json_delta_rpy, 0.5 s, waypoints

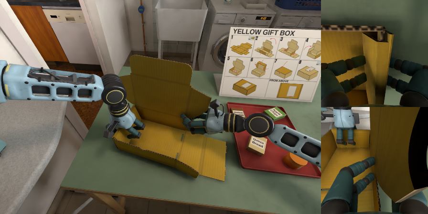R 465 -76 74, 36 86 -36, 93 -36 7, 0, tips 19 -4 129, 19 8 130, -19 6 131, -19 -6 131. L 434 139 8, -1 -3 -100, 28 96 -3, 21, tips 19 18 107, 19 -20 107, -19 -20 107, -19 16 106. Base. Head 2 47. Camera 129 0 493, 68 3 -73, 4 -100 0

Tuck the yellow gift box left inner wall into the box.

{"right": {"position": {"x": 0.5, "y": -1.5, "z": -7.6}, "rotation": {"roll": -0.8, "pitch": 0.4, "yaw": 0.0}, "thumb": {"thumb_x": -0.5, "thumb_y": 20.2, "thumb_z": -12.3}, "index": {"index_x": 0.0, "index_y": -32.6, "index_z": -22.3}, "middle": {"middle_x": 0.0, "middle_y": -32.5, "middle_z": -23.6}, "ring": {"ring_x": 0.0, "ring_y": 30.9, "ring_z": -22.2}}, "left": {"position": {"x": 1.4, "y": 3.2, "z": -1.3}, "rotation": {"roll": -7.7, "pitch": 2.5, "yaw": -0.2}, "grip": 0.05, "thumb": {"thumb_x": 0.0, "thumb_y": -3.7, "thumb_z": -2.1}, "index": {"index_x": 0.0, "index_y": 10.8, "index_z": -4.6}, "middle": {"middle_x": 0.0, "middle_y": 10.0, "middle_z": -5.0}, "ring": {"ring_x": 0.0, "ring_y": -6.0, "ring_z": -3.4}}, "base": {"forward": 0.1, "left": 0.1, "turn_left": 0.0}}
